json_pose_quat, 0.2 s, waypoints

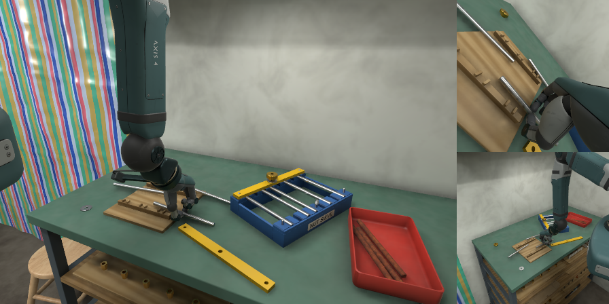R 452 -174 5, -3 -9 -100, 95 -31 0, 0, tips 17 35 106, 18 57 108, 6 43 75. Base. Camera -112 -331 393, 93 8 -36, 9 -100 0
{"arm": {"position": [0.452, -0.174, 0.005], "rotation": [0.027, 0.808, 0.587, -0.039], "gripper": 0.000, "thumb": [0.017, 0.035, 0.106], "index": [0.018, 0.057, 0.108], "middle": [0.006, 0.043, 0.075]}, "base": [0.000, 0.000, 0.000]}

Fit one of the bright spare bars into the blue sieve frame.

{"arm": {"thumb": [0.018, 0.037, 0.104], "index": [0.019, 0.055, 0.106], "middle": [0.006, 0.043, 0.072]}}
